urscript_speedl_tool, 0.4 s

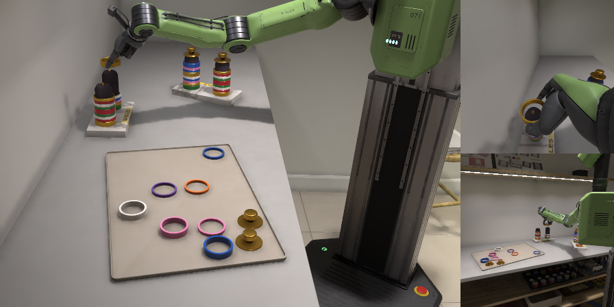R -326 471 1443, -58 81 5, 8 0 100, 36, tips 15 11 124, 15 80 125, 6 44 68, -10 41 61. Base. Camera 1450, 2 47 88, 100 -5 0

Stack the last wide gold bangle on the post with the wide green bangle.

speedl(in_tool([0.001, 0.027, 0.029, -0.02, 0.00, 0.02]), a=5)
rq_move(198)
set_thumb([0.000, 0.000, 0.000])
set_index([0.000, 0.000, 0.000])
set_middle([0.000, 0.000, 0.000])
set_ring([0.000, 0.000, 0.000])
set_base([0.000, 0.000, 0.000])
